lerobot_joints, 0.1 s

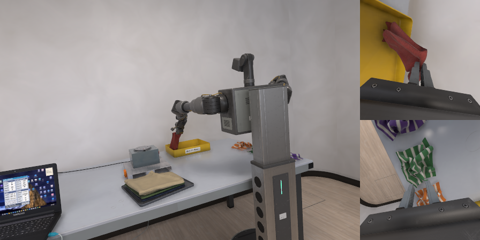R joints 112 44 -120 134 -68 1 -4, 397 -288 192, 0 1 -100, 0 100 1, 30. L joints 90 19 -124 51 -22 -18 42, 866 283 187, 82 6 -56, 56 4 83, 6. Torso joints 760. Base. Camera -1089 790 545, 96 -27 -12, -28 -95 -11
{"right_j1.pos": 112.2, "right_j2.pos": 43.8, "right_j3.pos": -120.3, "right_j4.pos": 133.9, "right_j5.pos": -68.4, "right_j6.pos": 1.4, "right_j7.pos": -3.9, "right_grip.pos": 27, "left_j1.pos": 90.0, "left_j2.pos": 18.6, "left_j3.pos": -123.5, "left_j4.pos": 50.7, "left_j5.pos": -22.2, "left_j6.pos": -18.4, "left_j7.pos": 42.1, "left_grip.pos": 6, "t1.pos": 760.5, "forward.pos": 0.0, "left.pos": 0.0, "turn_left.pos": 0.0}

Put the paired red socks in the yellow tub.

{"right_j1.pos": 112.2, "right_j2.pos": 43.8, "right_j3.pos": -120.3, "right_j4.pos": 133.9, "right_j5.pos": -68.4, "right_j6.pos": 1.4, "right_j7.pos": -3.9, "right_grip.pos": 27, "left_j1.pos": 89.9, "left_j2.pos": 20.5, "left_j3.pos": -122.9, "left_j4.pos": 55.8, "left_j5.pos": -24.0, "left_j6.pos": -20.3, "left_j7.pos": 43.1, "left_grip.pos": 5, "t1.pos": 760.4, "forward.pos": 0.0, "left.pos": 0.0, "turn_left.pos": 0.0}
